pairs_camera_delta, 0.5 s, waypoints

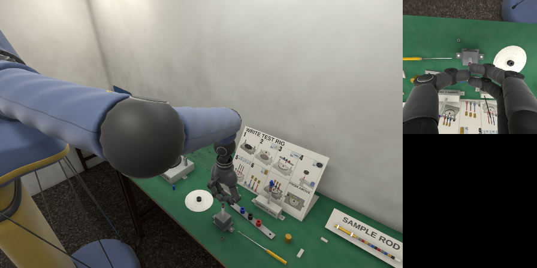R 92 266 902, 4 86 52, -70 -34 63, 0, tips 0 -11 158, 15 8 160, -15 7 160. Base. Camera 1653, -5 -85 -52

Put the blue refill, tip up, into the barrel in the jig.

position x=+1 y=+4 z=+2 rotation rx=+0.0 ry=+0.2 rz=-0.4 grip=+1 thumb thumb_x=+0 thumb_y=-4 thumb_z=+0 index index_x=+0 index_y=+4 index_z=+0 middle middle_x=+0 middle_y=+4 middle_z=+0
